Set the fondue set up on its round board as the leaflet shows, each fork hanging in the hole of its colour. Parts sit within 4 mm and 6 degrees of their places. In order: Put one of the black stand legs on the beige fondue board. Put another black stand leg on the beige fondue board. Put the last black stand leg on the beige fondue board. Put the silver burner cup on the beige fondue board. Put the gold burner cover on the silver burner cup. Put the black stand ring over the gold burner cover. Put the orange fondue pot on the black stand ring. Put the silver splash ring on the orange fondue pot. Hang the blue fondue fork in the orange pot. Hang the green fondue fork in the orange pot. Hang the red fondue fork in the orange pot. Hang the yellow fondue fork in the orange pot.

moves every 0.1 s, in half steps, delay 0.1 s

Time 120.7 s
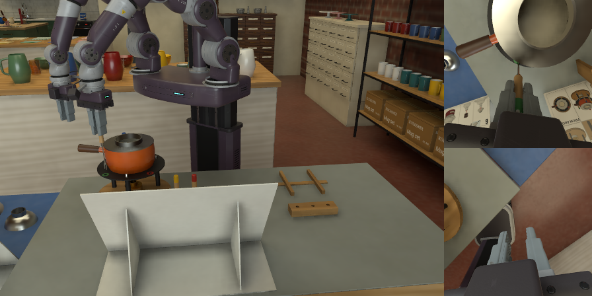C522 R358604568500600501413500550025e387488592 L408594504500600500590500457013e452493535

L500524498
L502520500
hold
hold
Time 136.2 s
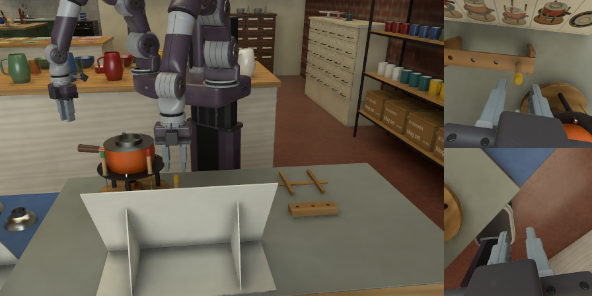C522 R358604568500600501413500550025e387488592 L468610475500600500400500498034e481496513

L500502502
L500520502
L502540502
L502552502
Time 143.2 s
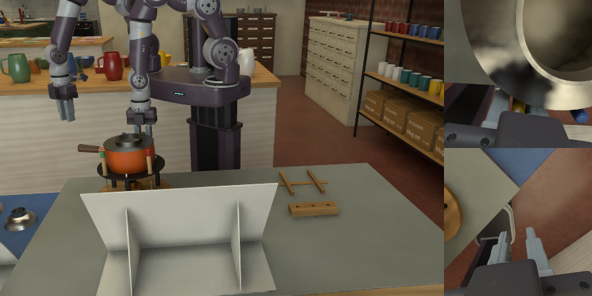C522 R358604568500600501413500550025e387488592 L431620547500600500400500502025e450495553

L506410498
L524410486
L544418473
L562434461
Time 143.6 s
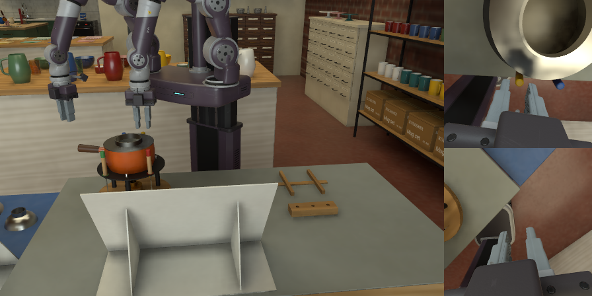C522 R358604568500600501413500550025e387488592 L433602546499600500400499502025e462482556

L573446453500498498535
L577452451
Re502500500 L573454455e558468503
L562462465
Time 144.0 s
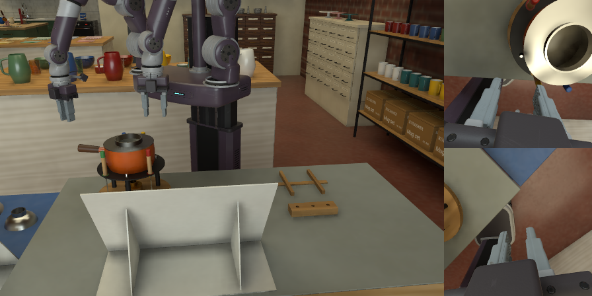C522 R358604568500600501413500550025e387488592 L447590537498600500400498501060e479474556

L544474473
L526486486
hold
hold
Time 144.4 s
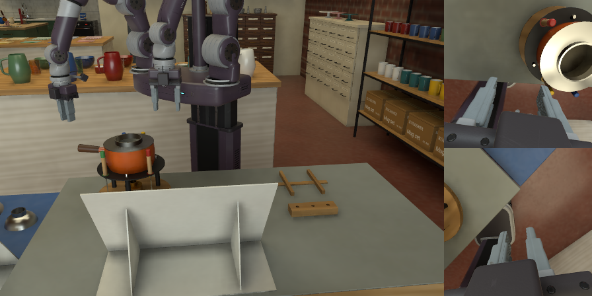C522 R358604568500600501413500550025e387488592 L456584531499600500400499501060e487470557

hold
hold
hold
hold
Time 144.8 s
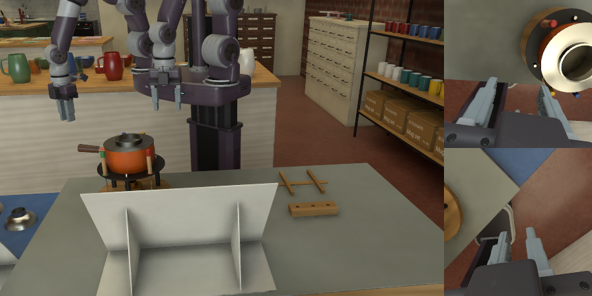C522 R358604568500600501413500550025e387488592 L456584531500600500400500501060e487470557

hold
hold
hold
hold
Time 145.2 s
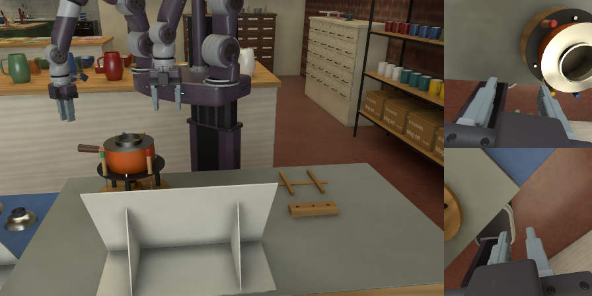C522 R358604568500600501413500550025e387488592 L456584531500600500400500501060e487470557

hold
hold
hold
hold
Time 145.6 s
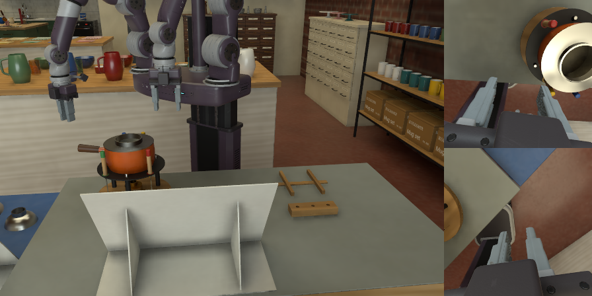C522 R358604568500600501413500550025e387488592 L456584531500600500400500501060e487470557

done
